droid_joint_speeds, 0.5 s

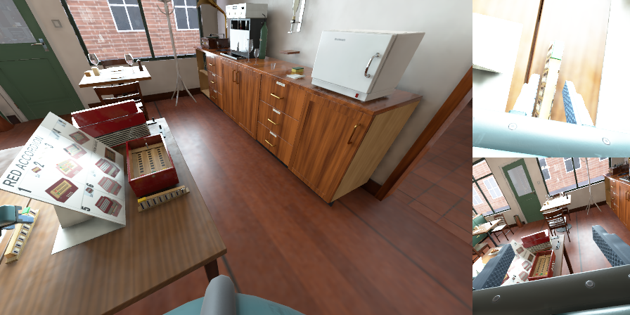R joints 85 52 -14 124 -102 80 38, 398 -194 609, 83 56 -7, 55 -83 -8, 110. L joints 8 49 18 75 -136 68 -1, 466 640 39, 50 20 -84, 38 -93 0, 34. Torso joints 354. Base. Head -4 38. Camera 115 -6 534, 78 -6 -62, -7 -100 0

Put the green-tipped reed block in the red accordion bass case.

[0.00, 0.00, 0.00, 0.00, 0.00, 0.00, 0.00, 0.00, 0.00, -0.02, -0.02, -0.03, -0.01, -0.04, -0.01, 0.69, 0.000, 0.000, 0.000, 0.000, 0.00, 0.00]
